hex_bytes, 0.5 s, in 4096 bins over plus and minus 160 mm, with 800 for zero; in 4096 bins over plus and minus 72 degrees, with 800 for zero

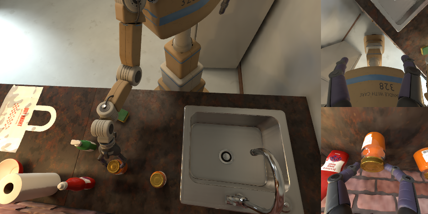R -295 769 25, -6 84 -54, 100 3 -6, 57, tips 0 -42 146, 0 31 146. L 224 389 543, 0 100 0, -78 0 -63, 126, tips 0 75 146, 0 -74 147. Camera 879, -10 92 37, 99 10 0

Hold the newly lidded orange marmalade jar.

83C7CB8557E36B081D54F8007978028008EF808800800800800800800000800800800800800800
